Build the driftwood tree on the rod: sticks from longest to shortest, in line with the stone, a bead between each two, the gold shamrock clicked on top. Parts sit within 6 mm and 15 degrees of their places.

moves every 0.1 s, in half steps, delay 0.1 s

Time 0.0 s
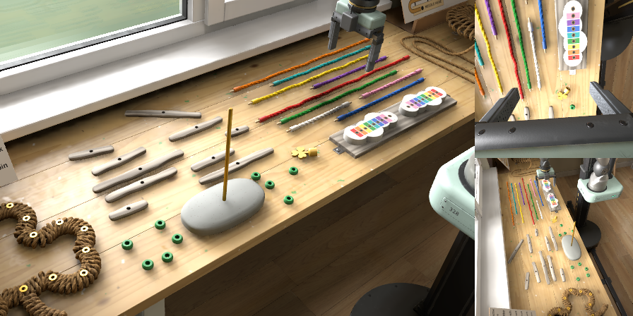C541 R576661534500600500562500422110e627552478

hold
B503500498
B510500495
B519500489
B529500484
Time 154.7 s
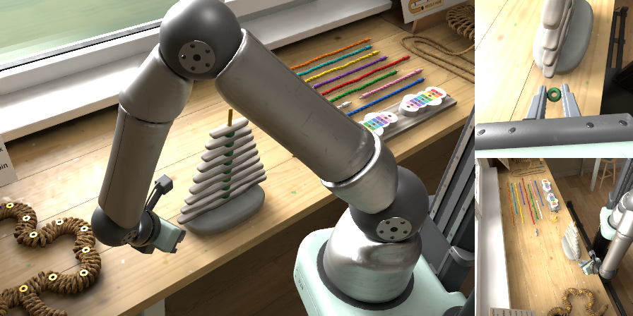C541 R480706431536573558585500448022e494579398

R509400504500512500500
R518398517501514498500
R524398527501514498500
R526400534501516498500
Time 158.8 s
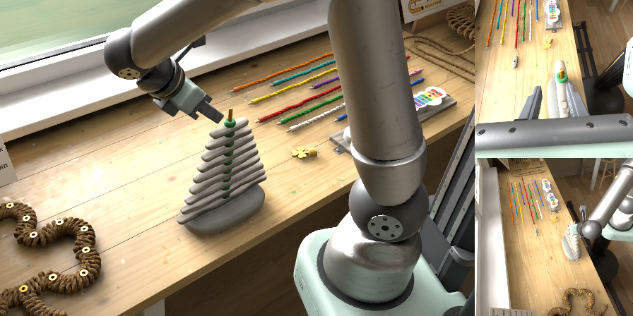C541 R495649456555573542561500421037e533553404

R479526573500504500500
R494540585500504500500
R503552590500504500500e462532550
R511558592
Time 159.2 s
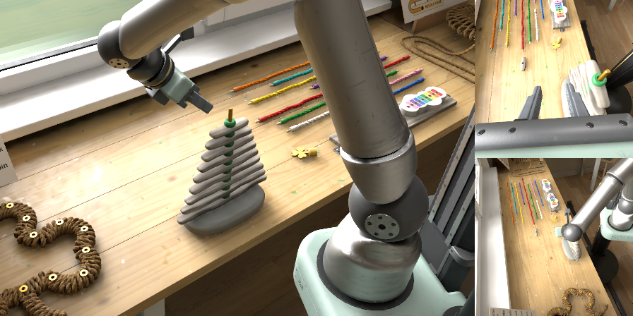C541 R491656472557573539558499418037e523559411

R518562589501502502500
R523566585501502502500
R526568581
R527572579500500500500
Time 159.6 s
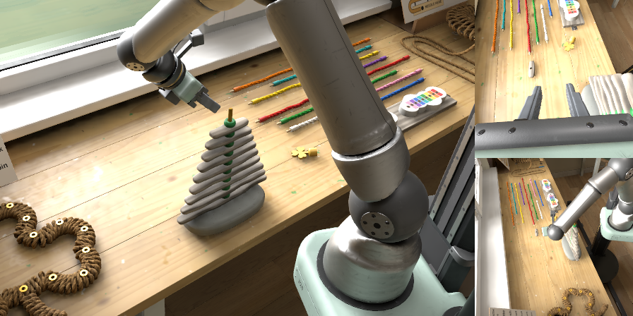C541 R495670491557573538556500417037e515567423

R527574577500502500500
R527574577
R528574576501500502500
R527574571501500502500
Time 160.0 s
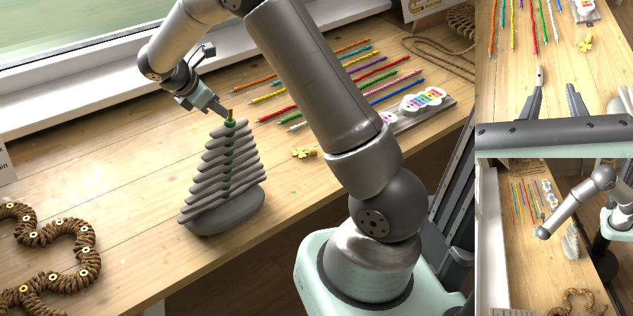C541 R502686508558573537555499416037e509578435

R526572567
R522562558500502500500
R519548546
R510528525
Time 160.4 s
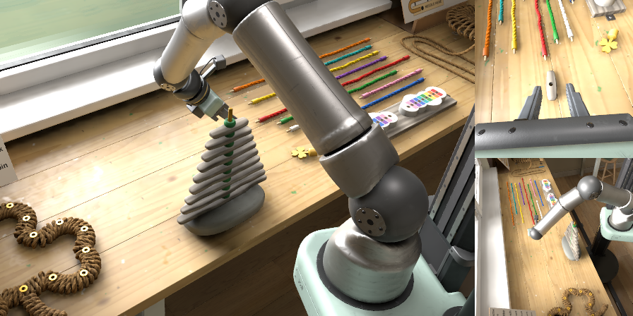C541 R507701522558573536553499415037e505591447

R502510509
hold
hold
R511522505
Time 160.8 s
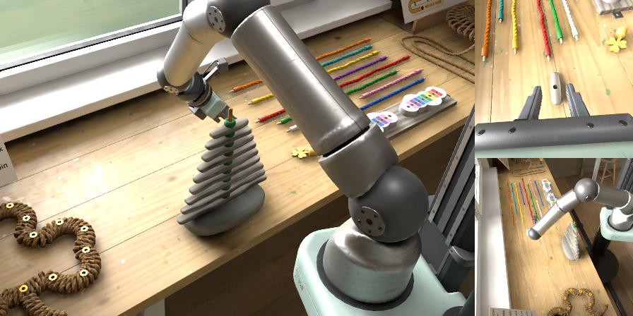C541 R508703524558573537554500416037e505594450

R522544510
R524548512
R518538511
R511524507
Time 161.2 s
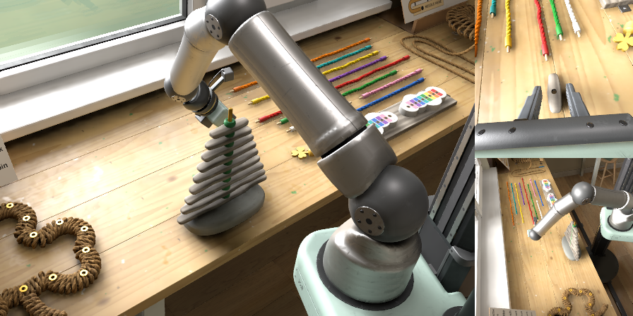C541 R512711527558573537553500415037e504599453

R505514503
R502506501
R502504501
R502500501499500502463
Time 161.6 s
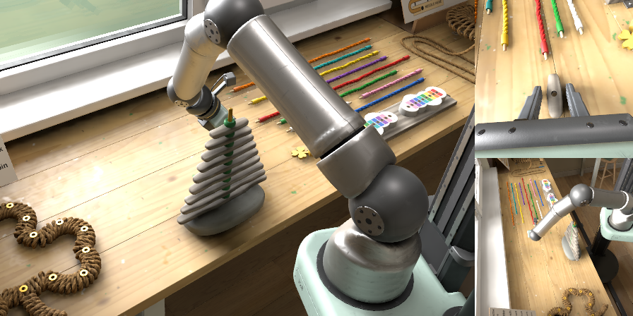C541 R513714527558573537554500416037e503601454

R500500500
R500500500500500500500
hold
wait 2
R491482494e507486498
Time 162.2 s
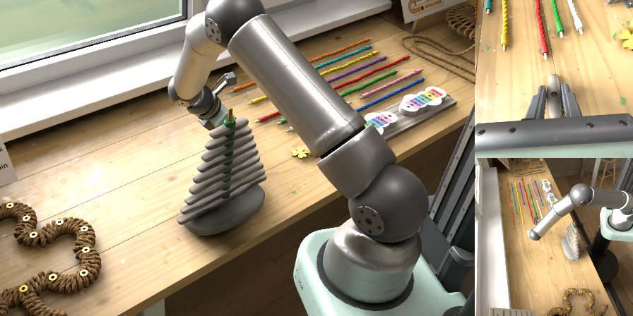C541 R513714527557573537554500416024e504601454

R481460485
R478438467500498500500
R476426448
R478420436500498500500
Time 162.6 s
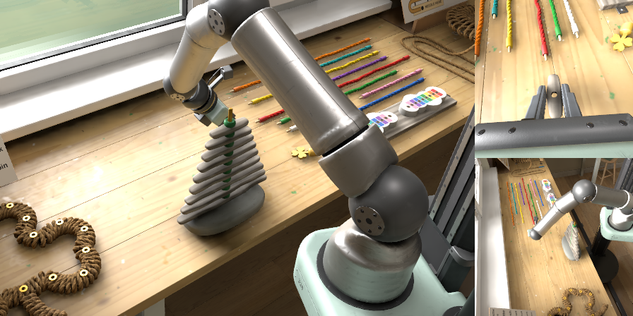C541 R510706524557573537554500416024e505594450

R481418431500498500500
R484420428501496498500
R482420427499496498500
R482422427498496499500
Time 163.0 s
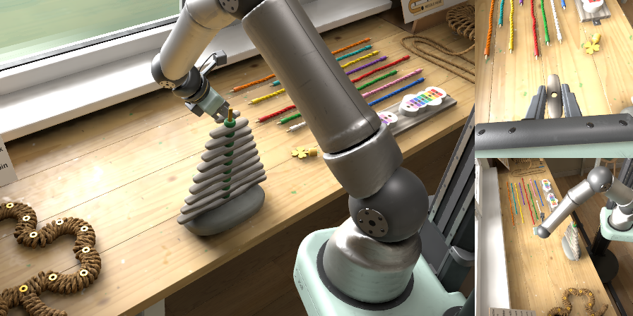C541 R505688509556573539557501418024e509579437

R484422426500496500500
R487422424500496500500
R484422426498496499500
R486422426499496498500
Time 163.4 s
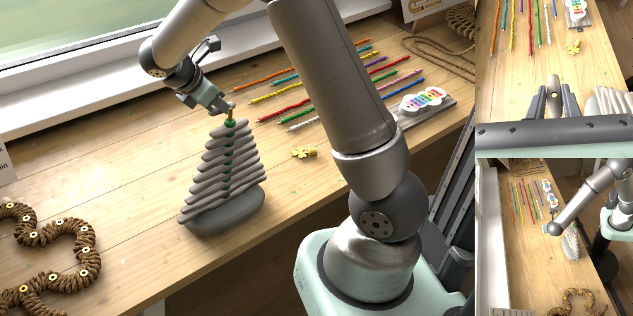C541 R502671492554573541560501420024e517565423

R487424424501496498500
R487424422500496500500
R487426424500496500500
R491434431501496498500
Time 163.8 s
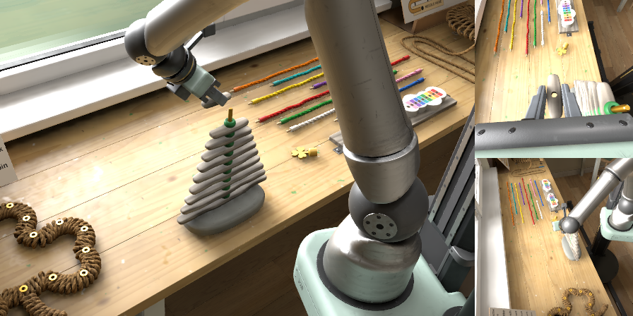C541 R499654475553573543563501422024e529556411

R493446440
R497468466
R499490489498500499500
hold
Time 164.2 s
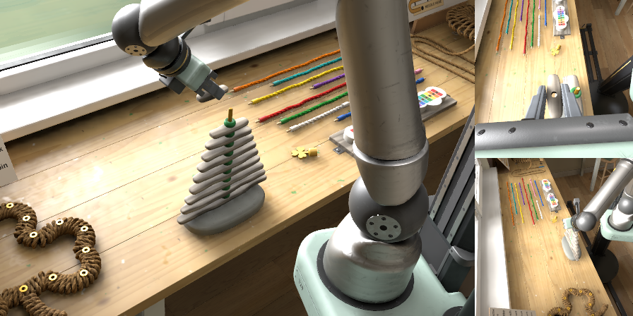C541 R497642463552573544564501423024e536552405

hold
R520502489
R540502475
R542502474
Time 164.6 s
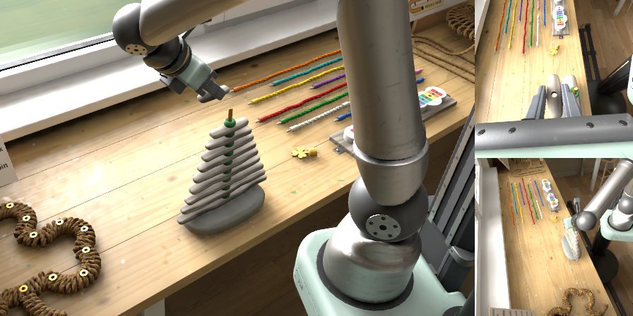C541 R499643462552573544564500424024e538552404

R530504479500500500500
R518506488
R507508496
R500512500
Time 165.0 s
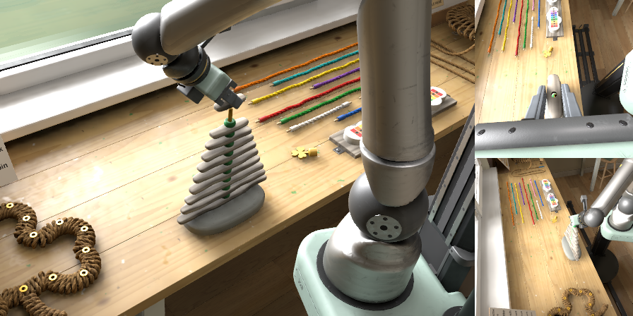C541 R506643457552573544565500424024e544550402

R500514500
R502518501
R500522500
R500524500
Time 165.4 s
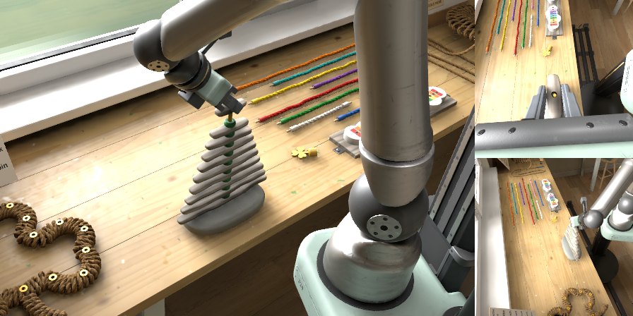C541 R506647457552573544565500424024e542550402

R500522500
R500516500
R500510500500500500513
R500506500
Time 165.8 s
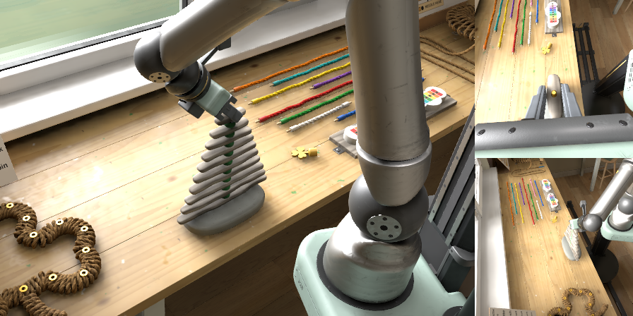C541 R506651457552573544564500424024e540551403

hold
hold
hold
hold
R488484491
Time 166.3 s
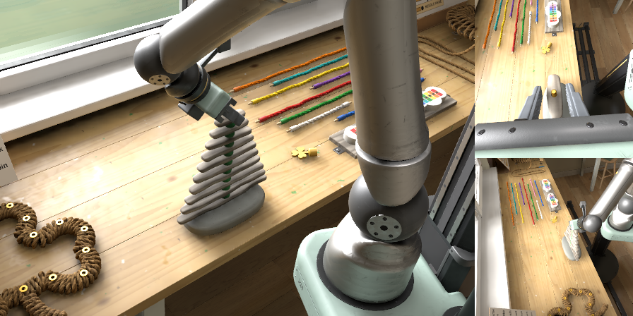C541 R506652457552573544564500424037e539551403

R478468482500502500500
R473452476500510500500
R474442474500520500500
R476434475500528500500
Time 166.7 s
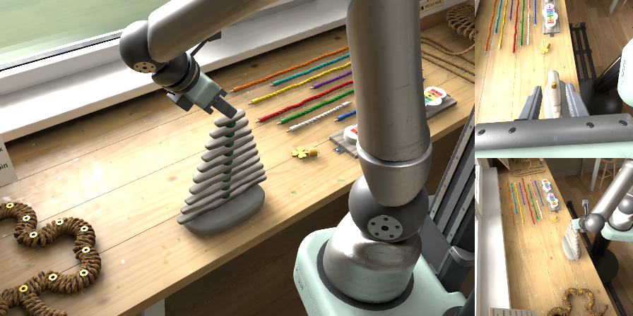C541 R501644453554573541560500420037e540551402

R477432477500530500500
R480440482500530500500
R483452485500526500500
R492472492501514498500
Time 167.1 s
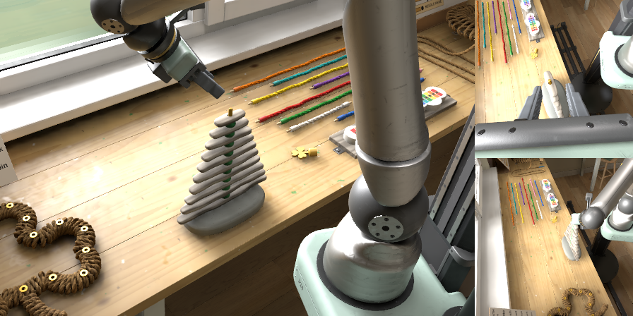C541 R496630449561574528542500409037e538551402

hold
R500500500
hold
B499500500
B493497500
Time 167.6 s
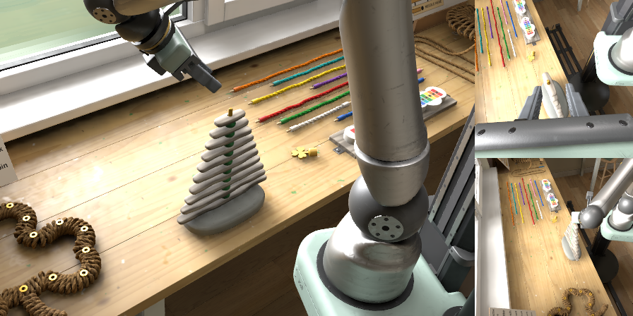C541 R496628448563573526538500408037e537552403

B483492500
B470488500
B459483500
B451479500
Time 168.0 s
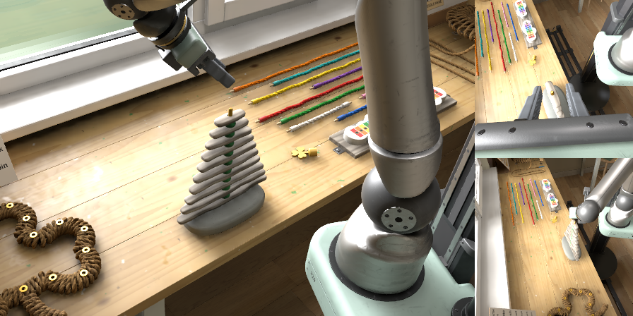C541 R504628454563573527538500408037e543552407

B446477500
B444476500
B445477500
B449478500
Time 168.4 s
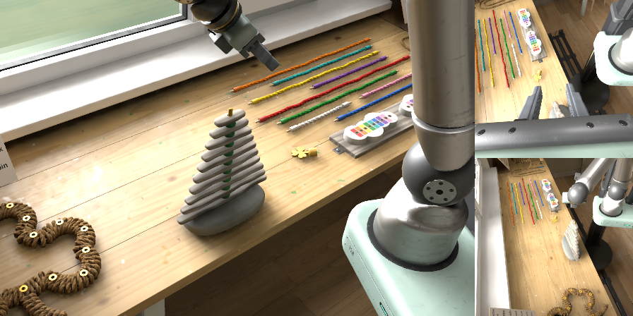C541 R527628473563573526538500408037e568552427

B455481500
B464485499
B476490499
B488495500
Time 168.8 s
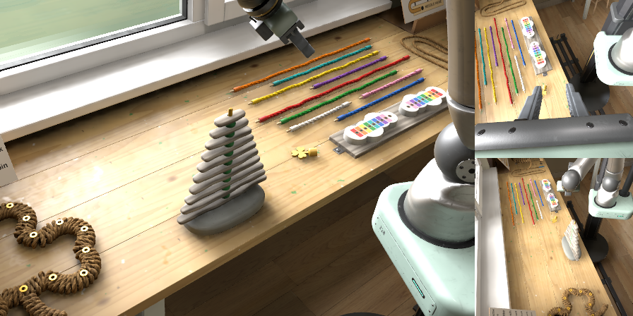C541 R541628484563573526538500408037e582552438

hold
hold
hold
hold
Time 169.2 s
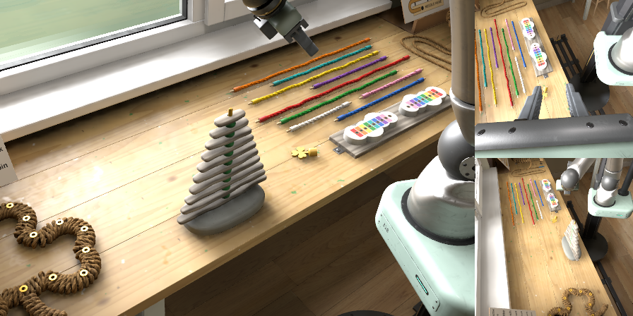C541 R541628484563573526538500408037e583552439

hold
hold
R504522507500504500500
R509548515500506500500
R511568521500508500500
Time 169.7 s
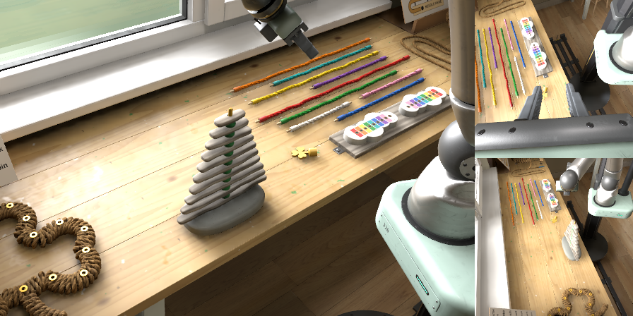C541 R542631485564573525537500407037e582552439

R512578524500510500500
R513588528500512500500
R515596531500512500500
R517600531499512502500
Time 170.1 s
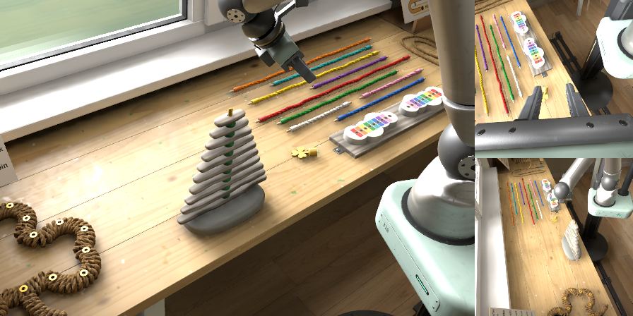C541 R544649491566573520529500404037e574556444

R517602531499512502500
R517602531499512502500
R515602531499510502500
R515598531500510500500
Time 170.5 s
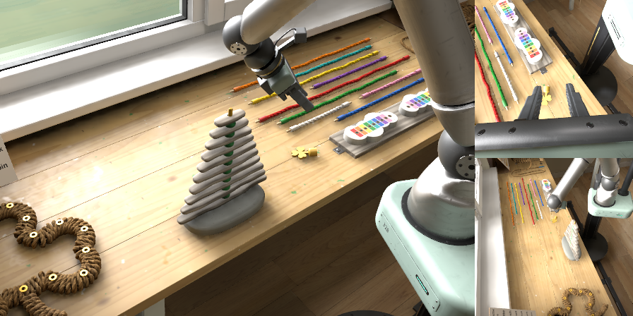C541 R549675499567573513519500402037e559566454

R515596531502512501500
R515592529501512502500
R514584524499510502500
R511570521499508502500
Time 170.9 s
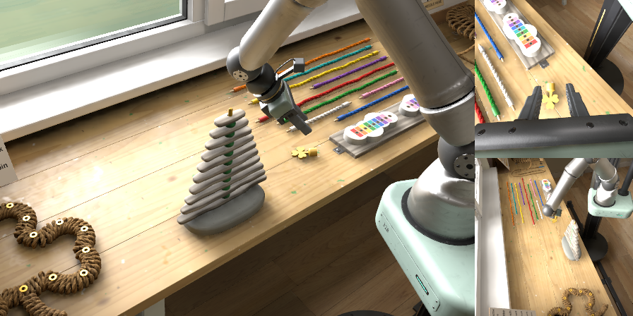C541 R552693504568573508511500401037e550575461

R508554517500506500500
R506530510500504500500
hold
hold
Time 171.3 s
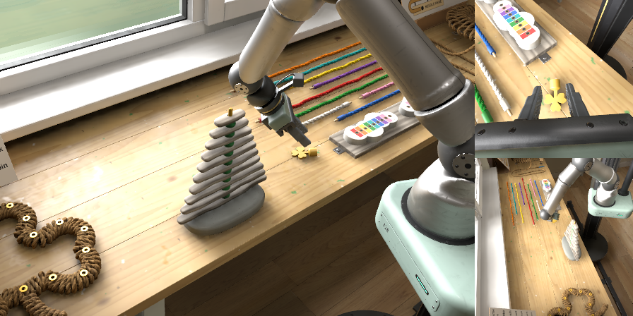C541 R553703508568573504507500400037e545584467

hold
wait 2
R498500499
hold
hold
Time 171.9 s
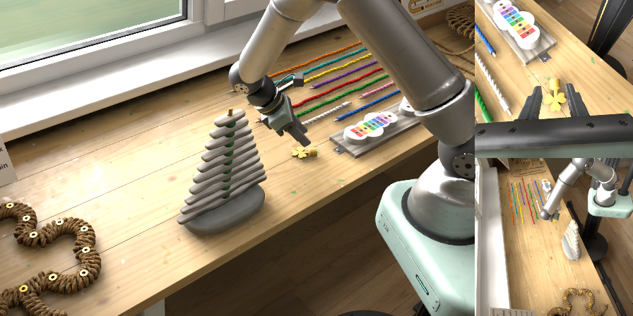C541 R553703507568573505507500400037e545584467

hold
R513522499
R525544500
R527546501500498500500
R522538502500498500493
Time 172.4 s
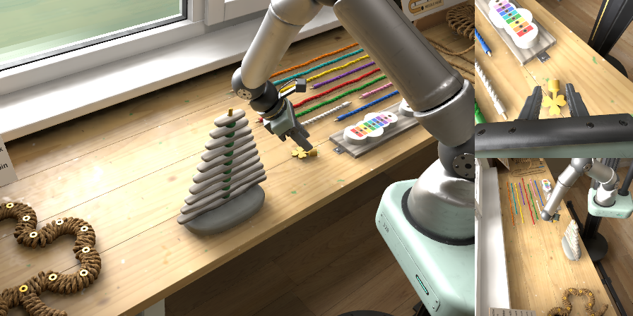C541 R556707507568573505507500400037e543586469

R514526502
R508514502e501506511
R504504501
hold
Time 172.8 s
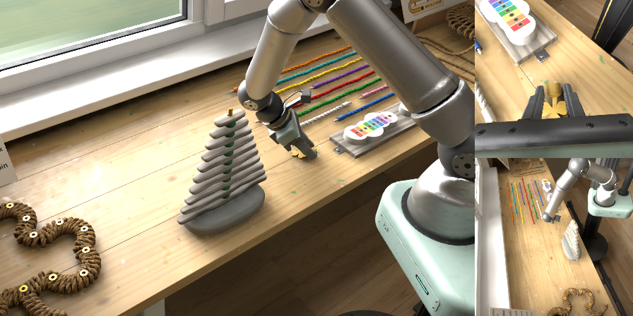C541 R559713508568573505508500400030e542590471

hold
R500500500500500500496
hold
R500502500500500500496
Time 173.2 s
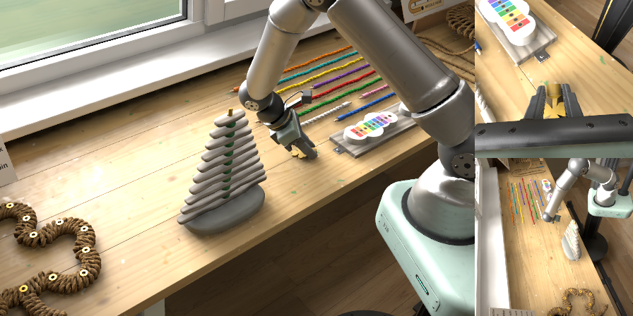C541 R559714508568573505508500400026e542590471

hold
R500500500500500500490
R500500500500500500490
R500500500500500500490
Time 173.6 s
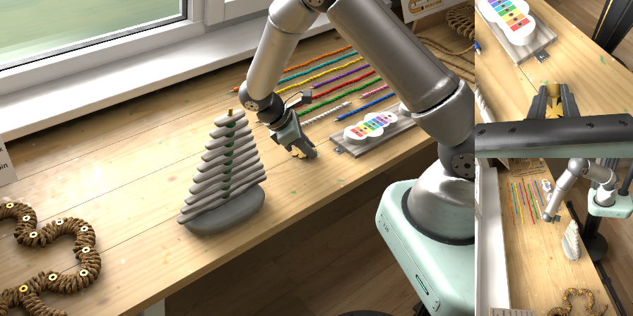C541 R559714508568573505508500400021e542590471

R500500500500500500490
R500500500500500500490
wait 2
R488480499
R478460496501502502500
R472454488501506513500
R470456482499512520500
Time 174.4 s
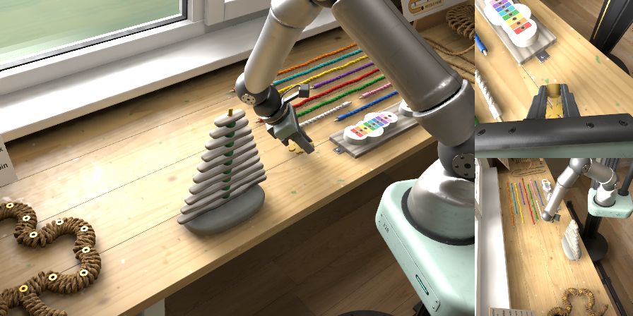C541 R555707506565576504506501400021e545584469

R469454477499518527500
R466454472500518531500
R465456468500518533500
R465456466502518533500
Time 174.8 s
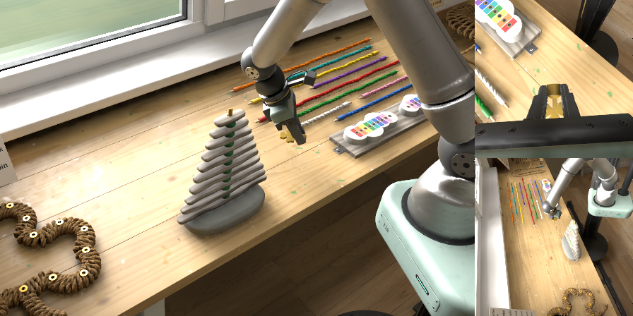C541 R549698502549587498494501400021e554574466

R464456466503518534500
R465456466503518534500
R465456468505516535500
R464454470505516535500
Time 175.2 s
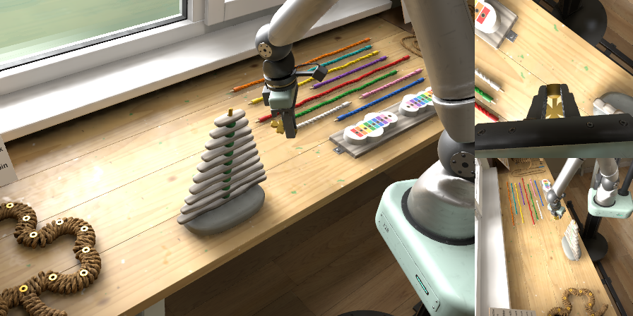C541 R541688494525597496481501402020e567563460

R464452470507516535500
R466450470508516533500
R468448473510516532500
R467446475512516532500
